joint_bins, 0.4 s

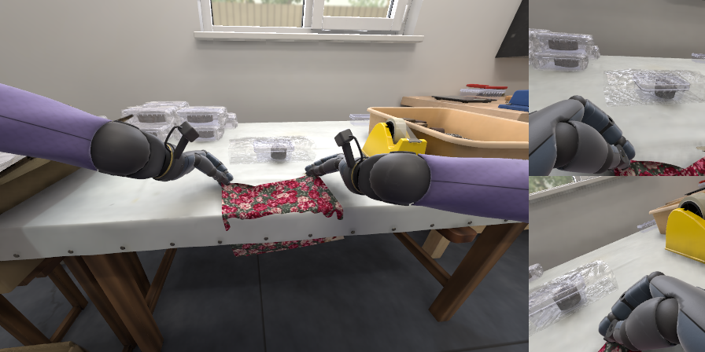R joints 57 38 -72 95 -8 -47 148, 655 -160 786, 57 65 -51, 75 -66 -1, 0, tips 18 40 106, 26 41 107, 7 41 107. L joints 94 25 -117 83 16 -22 143, 646 43 783, 9 -68 -72, -99 -13 0, 0, tips 17 -38 106, 26 -41 107, 7 -41 107. Torso joints 246. Head -6 27. Camera 263 -9 989, 88 -9 -47, -10 -100 0

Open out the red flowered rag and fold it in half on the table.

132 123 129 118 134 130 124 0 128 128 128 128 128 128 128 128 128 129 123 126 117 134 135 126 0 128 128 128 128 128 128 128 128 128 128 128 128
